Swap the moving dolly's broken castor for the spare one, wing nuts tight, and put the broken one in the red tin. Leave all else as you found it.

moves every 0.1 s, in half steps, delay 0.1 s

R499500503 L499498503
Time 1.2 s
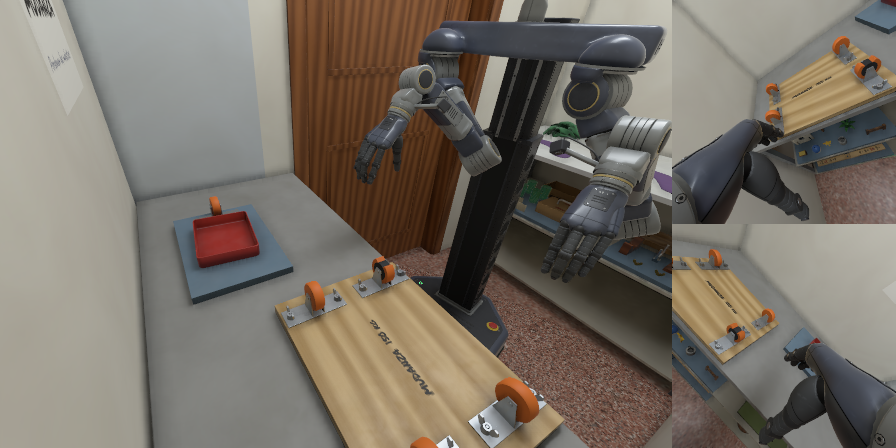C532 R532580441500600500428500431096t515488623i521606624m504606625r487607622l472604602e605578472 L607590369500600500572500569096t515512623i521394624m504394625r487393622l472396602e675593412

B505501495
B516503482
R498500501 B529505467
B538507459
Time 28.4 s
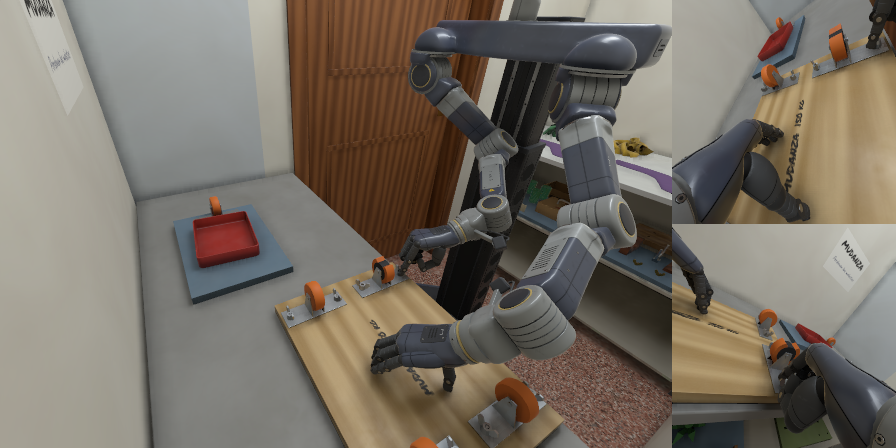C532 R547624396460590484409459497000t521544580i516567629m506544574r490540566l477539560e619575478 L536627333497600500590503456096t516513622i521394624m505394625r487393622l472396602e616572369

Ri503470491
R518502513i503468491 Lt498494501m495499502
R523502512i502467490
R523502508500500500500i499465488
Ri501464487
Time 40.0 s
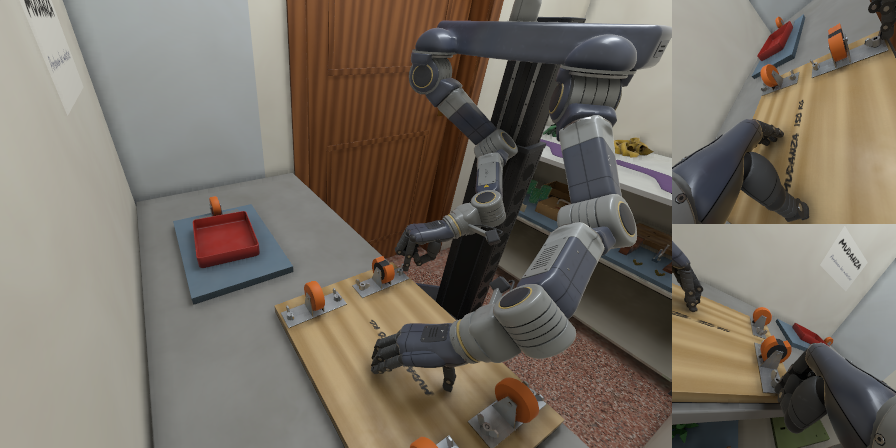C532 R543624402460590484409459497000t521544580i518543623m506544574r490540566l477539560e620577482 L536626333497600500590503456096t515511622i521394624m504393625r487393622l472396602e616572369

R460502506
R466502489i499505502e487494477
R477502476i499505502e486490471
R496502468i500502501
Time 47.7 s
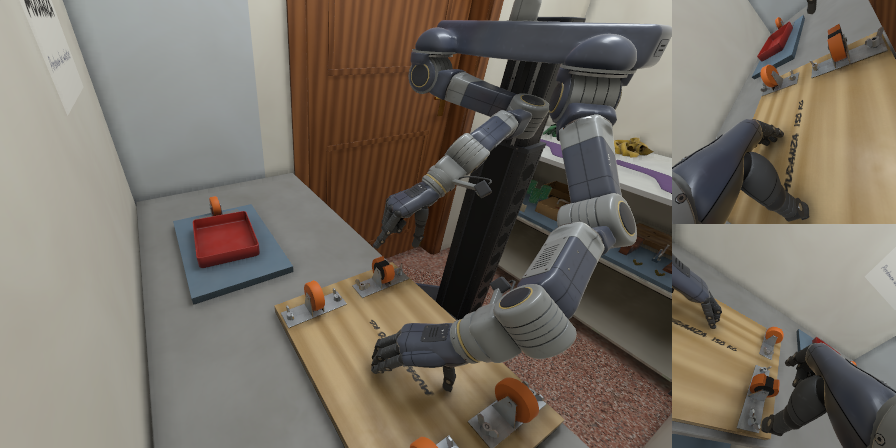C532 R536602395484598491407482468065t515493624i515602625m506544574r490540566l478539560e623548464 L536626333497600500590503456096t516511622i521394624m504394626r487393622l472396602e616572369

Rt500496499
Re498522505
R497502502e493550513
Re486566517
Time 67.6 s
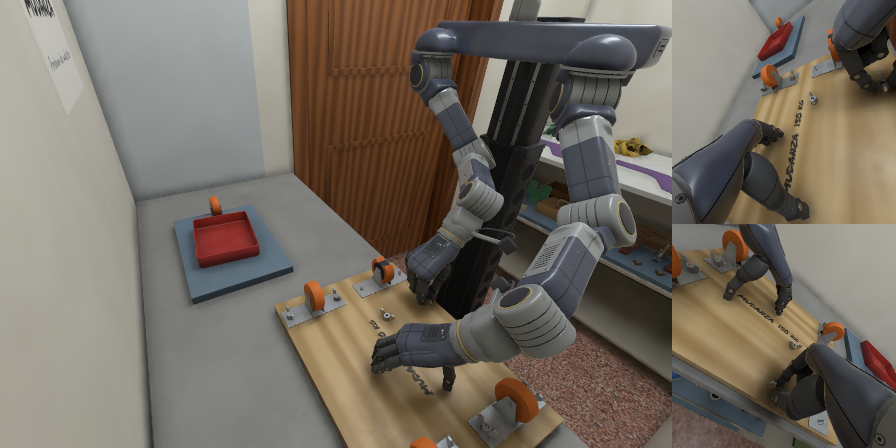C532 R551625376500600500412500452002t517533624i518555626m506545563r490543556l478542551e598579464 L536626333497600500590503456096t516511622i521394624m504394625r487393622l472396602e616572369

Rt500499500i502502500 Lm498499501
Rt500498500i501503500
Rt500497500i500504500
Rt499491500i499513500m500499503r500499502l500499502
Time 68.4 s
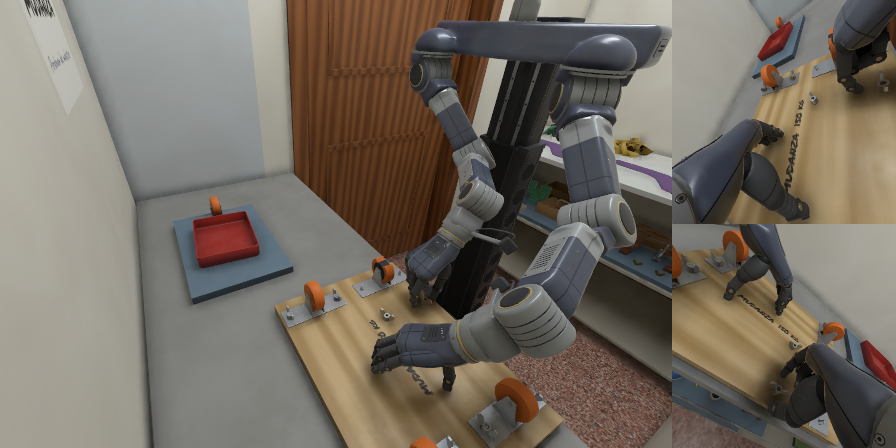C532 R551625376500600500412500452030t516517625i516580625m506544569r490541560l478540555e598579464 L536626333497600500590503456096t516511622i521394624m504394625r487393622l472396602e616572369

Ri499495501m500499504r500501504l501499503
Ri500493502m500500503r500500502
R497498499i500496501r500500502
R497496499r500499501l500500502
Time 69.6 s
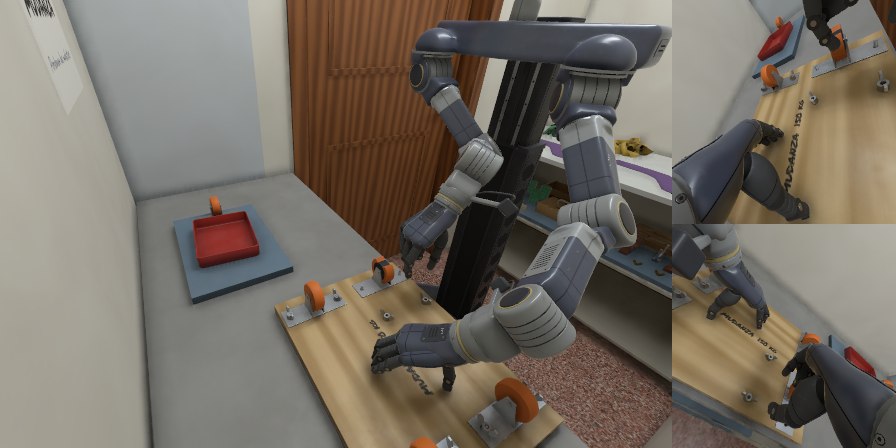C532 R543604381500600500412500452027t516518625i515577626m506544574r490540566l479539560e600575462 L536626333497600500590503456096t516511622i521394624m504394625r487393622l472396602e616572369

R432498547
R441502542e490510503
R463502528
R485502510
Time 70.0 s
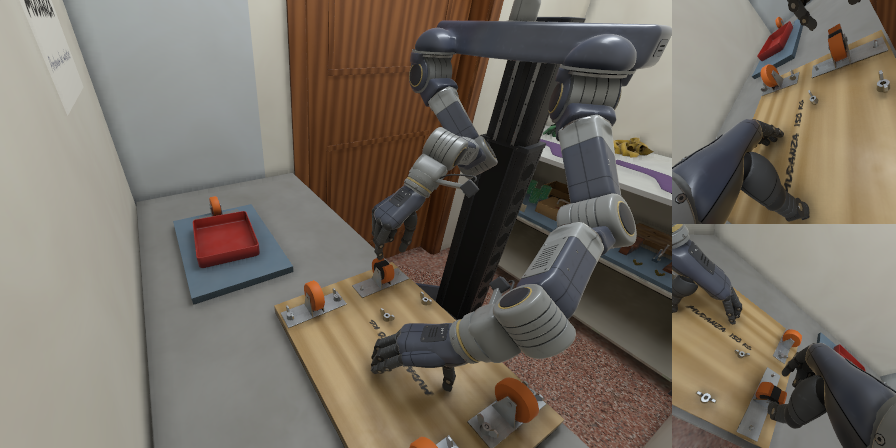C532 R530603391500600500412500452027t516518625i515577626m506544574r490540566l479539560e598577462 L536626333497600500590503456096t516511622i521394624m504394625r487393622l472396602e616572369

hold
hold
R497500499
hold
hold
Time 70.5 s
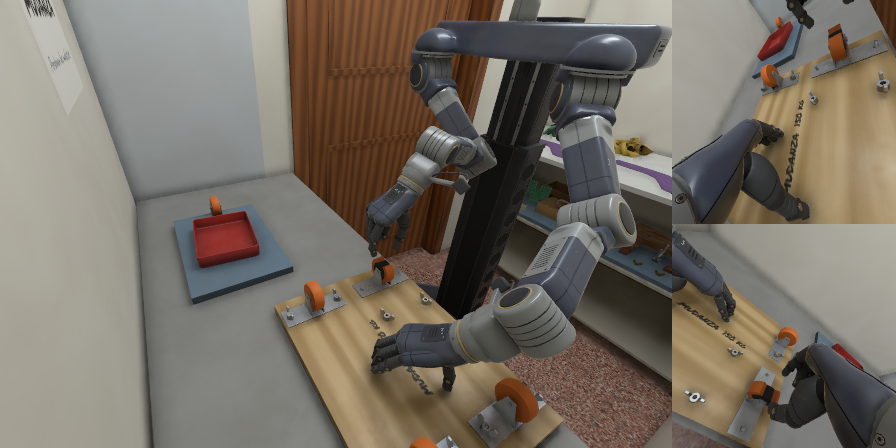C532 R529603391500600500412500452027t516518625i515577626m506544574r490540566l479539560e597577462 L536626333497600500590503456096t516511622i521394624m504394625r487393622l472396602e616572369

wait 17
Lm496499501
hold
hold
hold
hold
hold
Lm497499501
hold
R498512501t499505500i500494500
R498528501500498500500
R498538501t499505500i500494500
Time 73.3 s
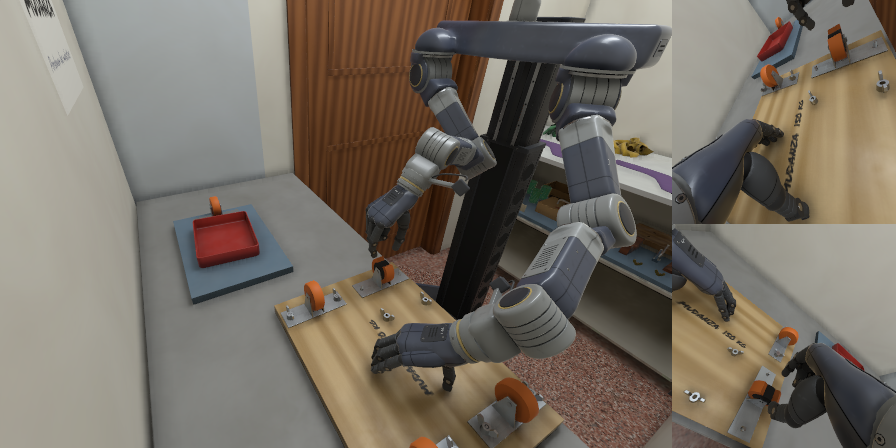C532 R529606391500600500413500451022t515521625i515573626m506544574r490540566l479539560e597578463 L536626333497600500590503456096t516511622i521394624m504394625r487393622l472396602e616572369

R497540499t500505500i500494500
R499536498t500505500i500494500
R497526499t500505500i500494500
R498516501t500506500i500494500
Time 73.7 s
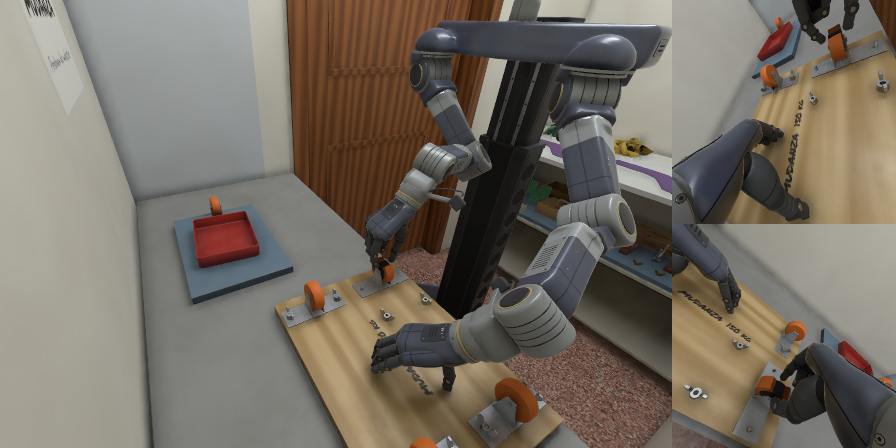C532 R529613391500600500413500451015t515526625i515567626m506544574r490540566l479539560e596581465 L536626333497600500590503456096t516511622i521394624m504394625r487393622l472396602e616572369

Rt500506500i500494500
Rt500505500i500493500
Rt500502499i500496499 Lm498498501
Rt502517494i503482493m500500498r500500499l500500499
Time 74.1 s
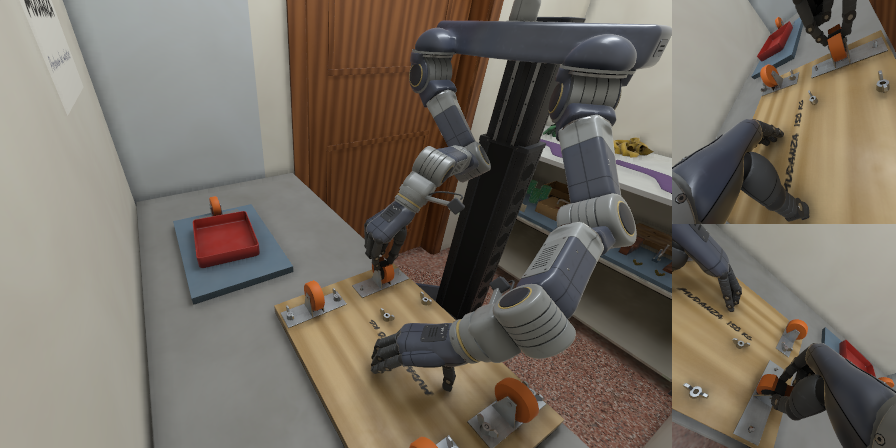C532 R529614391500600500413500451009t515529625i515563626m506544574r490540566l479539560e596582466 L536626333497600500590503456096t516511622i521394624m504394625r487393622l472396602e616572369

Rt504532486i506469484m500500497r500500497l500500497
Rt505541479i508461477l501500497
Ri508462478m500500497r500500497
Rm500500497r500500497l501501498
Rm500500497l501501498
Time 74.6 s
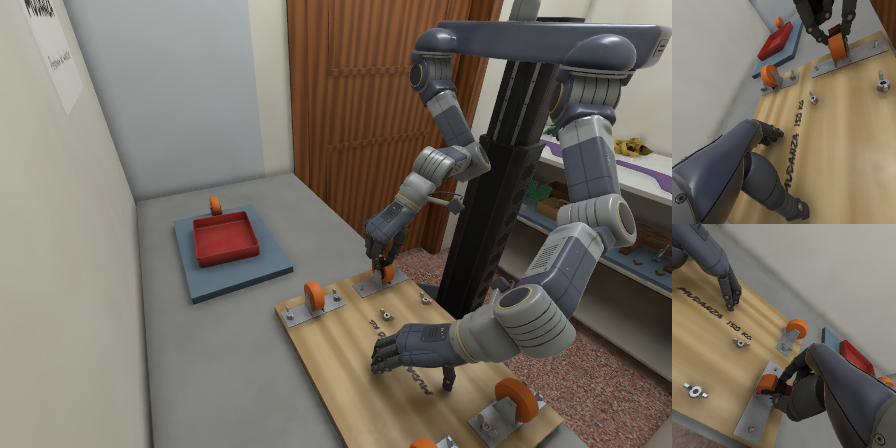C532 R529614391500600500413500451006t515532624i516561625m506544571r490540562l479539557e596582466 L536626333497600500590503456096t516511622i521394624m504394625r487393622l472396602e616572369

Rm500500497r500500497l500500498
R497498499t505539480m500500497r500500497l500500498
R497494499
R497488499m500500497r500501498l500501498
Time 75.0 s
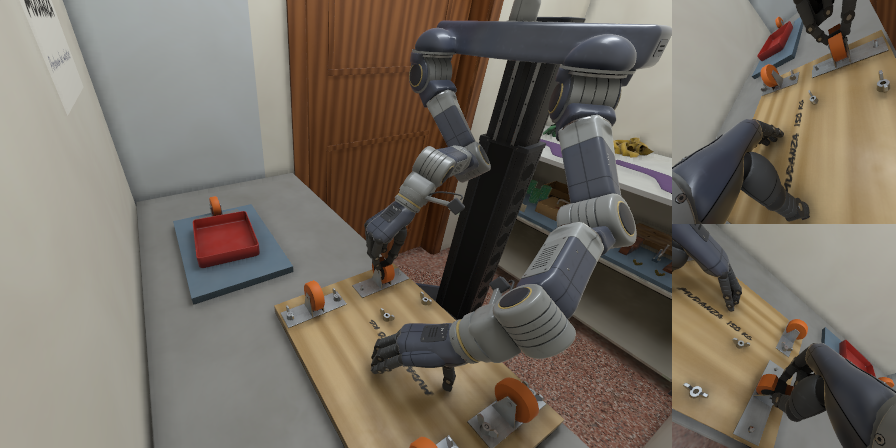C532 R529614391500600500413500451006t515532624i516561625m506544568r490540560l479540554e596582466 L536626333497600500590503456096t516511622i521394624m504394625r487393622l472396602e616572369

R496482500
R487472510 L502512503m497499501
R474458519m500501498r500501499l500501499 L502490503
R459440530e495478478 L502458503
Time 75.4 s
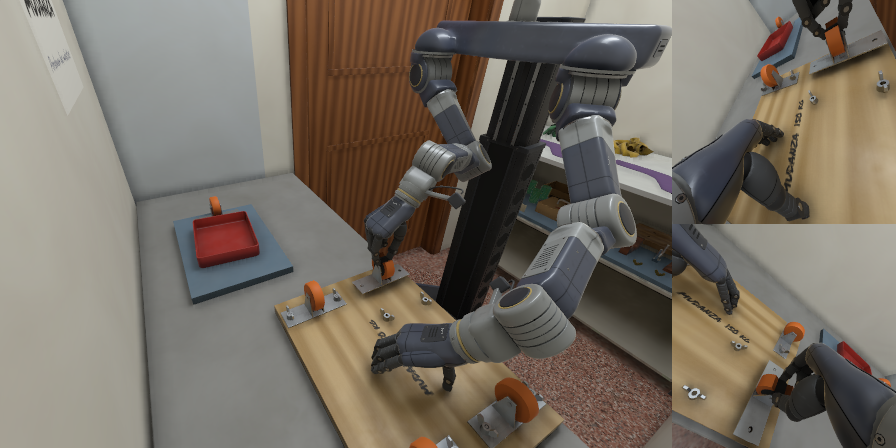C532 R527609392500600500413500451006t515532624i516561625m506544565r490541558l479541552e596580464 L537626333498600500590502456096t517509623i521394624m504393626r487393622l472396602e616572369

R449428540e491472471 L503424501t499501501m499500500
R443430550500498500500m500500499r499501499l500501499e480474472 L505408502t497503500m502501499
R437438556500494500500e468478472 L505408502t497504500
R427458559500488500500e459484475 L503422501
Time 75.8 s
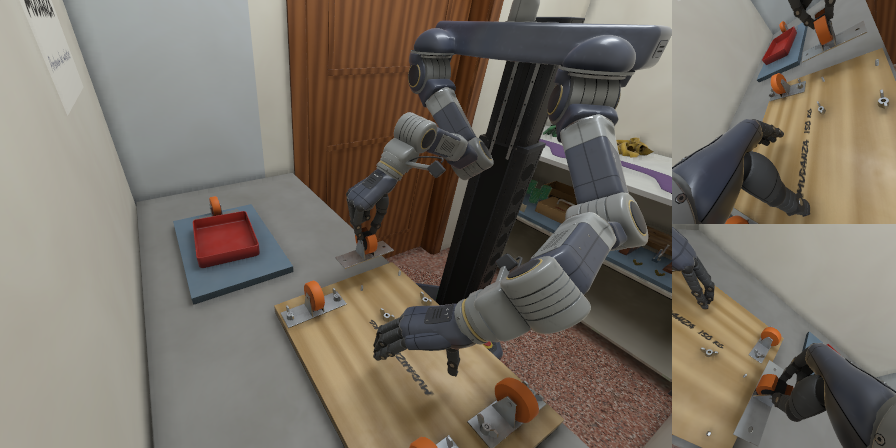C532 R517597399500600500413500451006t515532624i516561625m506545563r490542557l478542551e594576460 L537613333500600500590500457096t517510624i521394624m502393626r487393622l472396602e618569367

R419478561500482500500e449492478 L503438501m501500500
R416490563500478500500e441494480 L501462502
R417496564500476500500e433494482
R417498564500476500500e426492486
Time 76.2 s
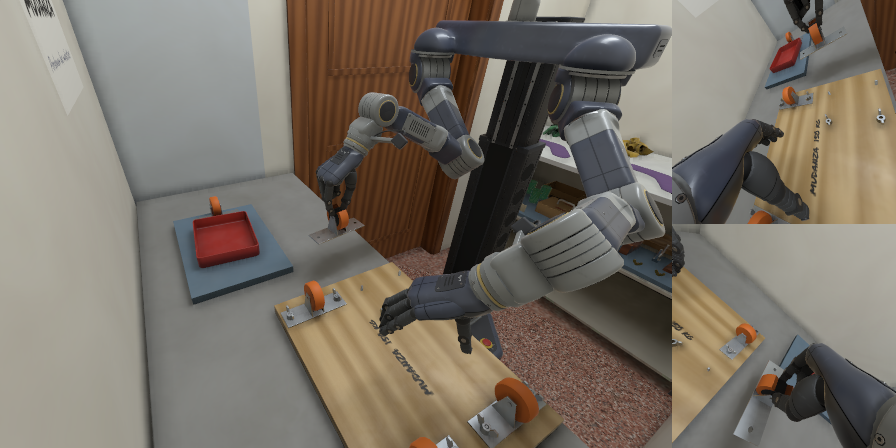C532 R498590414501600500421501438006t515532624i516561625m506545563r490542556l478542551e580573454 L537600332500600500590500457096t515512623i521394624m504393625r487393622l472396602e619564364

R419498564498478501500e421490489
R419498564498478501500e415486492
R418498566500476500500e408484499
R418498566500476500500e404480505
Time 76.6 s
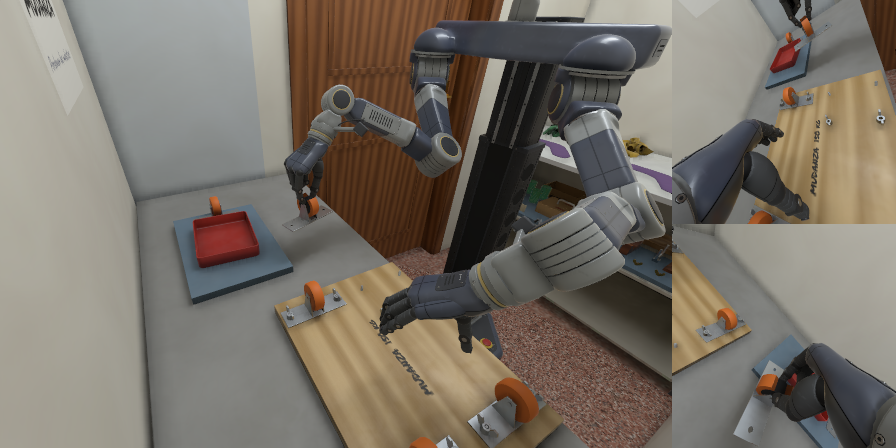C532 R482590426500600500432500427006t515532624i516561625m506545563r490542556l478542551e566571452 L537600332500600500590500457096t515512623i521394624m504393625r487393622l472396602e619564364

R419498564498478501500e403478510 L500498504
R419498564498478501500e401474519
R419498564500478500500e399472529
R419496564501478502500e401470539
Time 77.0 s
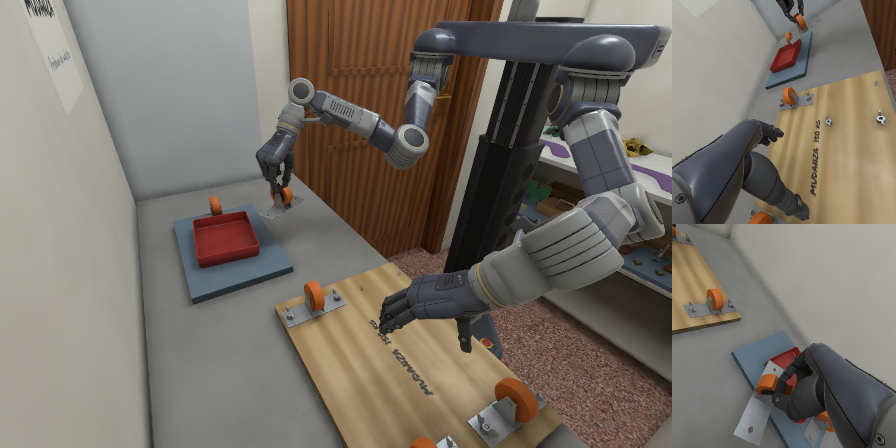C532 R461591441500600500447500415006t515532624i516561625m506545563r490542556l478542551e539565457 L537600333500600500590500457096t515512623i521394624m504393625r487393622l472396602e619564364

R420498565501478502500e401468548
R417498564498478501500e402462559
R419498564498478501500e405458569
R429496558498480501500
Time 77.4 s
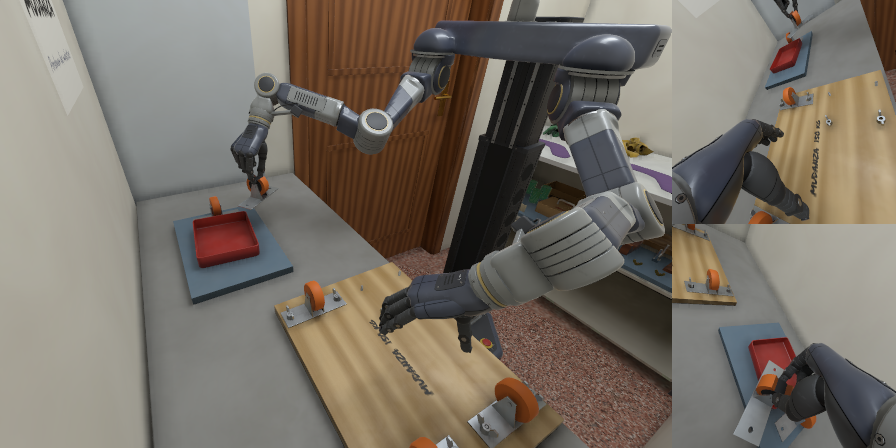C532 R445591453501600501461501408006t515532624i516561625m506545563r490542556l478542551e523559465 L537600333500600500590500457096t515512623i521394624m504393625r487393622l472396602e619564364

R442496548498484501500
R466496530499490503500
hold
hold
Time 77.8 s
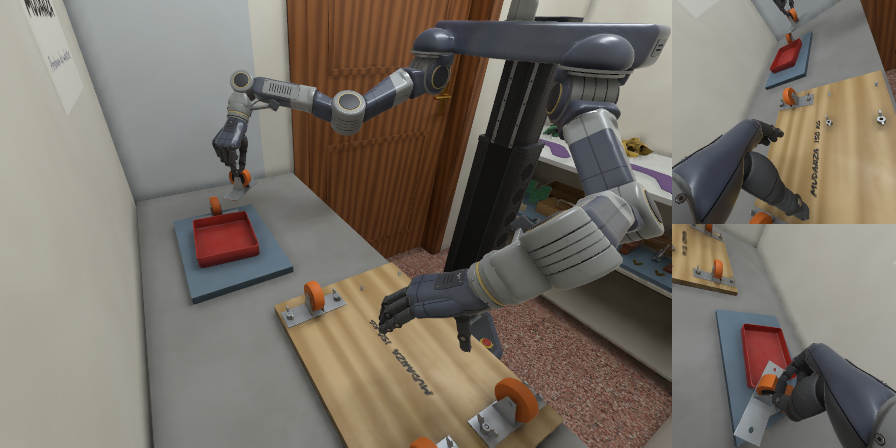C532 R431591463500600500473500404006t515532624i516561625m506545563r490542556l478542551e509552479 L537600333500600500590500457096t515512623i521394624m504393625r487393622l472396602e619564364

R503496498500500500500
hold
R502498503
L502496503
